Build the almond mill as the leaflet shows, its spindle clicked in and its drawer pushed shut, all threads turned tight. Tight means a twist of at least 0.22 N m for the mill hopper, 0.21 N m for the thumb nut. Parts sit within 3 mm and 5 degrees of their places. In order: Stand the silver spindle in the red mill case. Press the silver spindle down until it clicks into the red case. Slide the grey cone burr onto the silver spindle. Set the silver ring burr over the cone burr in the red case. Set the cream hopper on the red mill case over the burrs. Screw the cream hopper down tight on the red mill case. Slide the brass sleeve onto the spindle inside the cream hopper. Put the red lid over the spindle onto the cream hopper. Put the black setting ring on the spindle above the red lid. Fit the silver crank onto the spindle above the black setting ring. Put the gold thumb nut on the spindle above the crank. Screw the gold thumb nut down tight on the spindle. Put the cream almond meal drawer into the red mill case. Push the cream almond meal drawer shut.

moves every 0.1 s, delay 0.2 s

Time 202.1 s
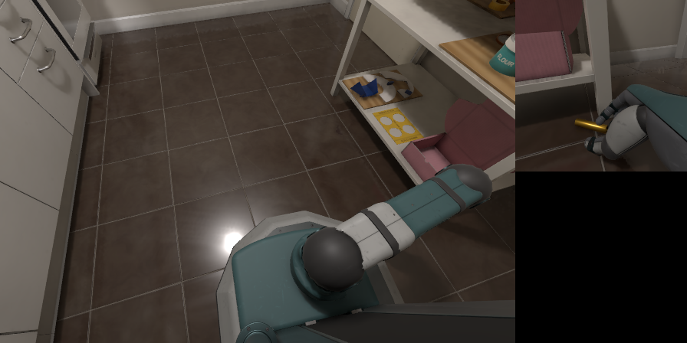C558 R663729339528565570595492470014t516526624i515567625m506543574e616610307 E488558

R513505493
R508503495500501500500
hold
hold
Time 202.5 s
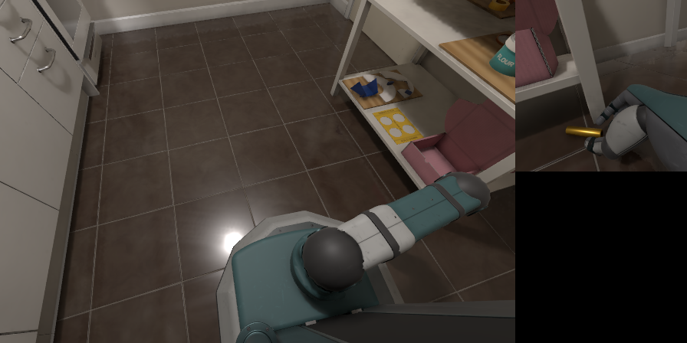C558 R668731336532560573592497462014t516526624i515567625m506543574e617615304 E488558

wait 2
R506503502499500500500
R511507505
R510512505499500500500
R507514503
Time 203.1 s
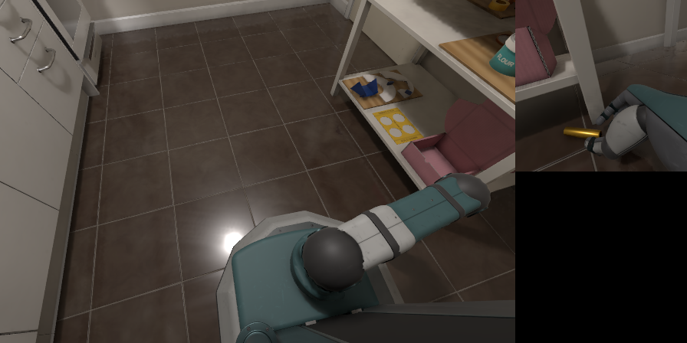C558 R669732336532561573592497462014t516526624i515567625m506543574e618615303 E488558

R504513501
R501510499
R500505499
hold
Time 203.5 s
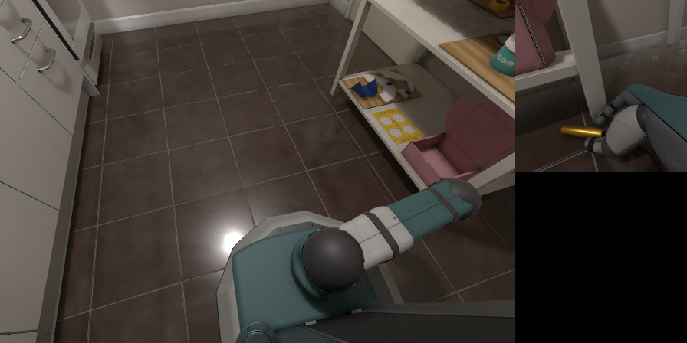C558 R673737338531561572593497462014t516526624i515567625m506543574e617621303 E488558

Rt498500500
hold
Rt498504500i500496500
hold
Ri500496500
Rt498505500i500495500
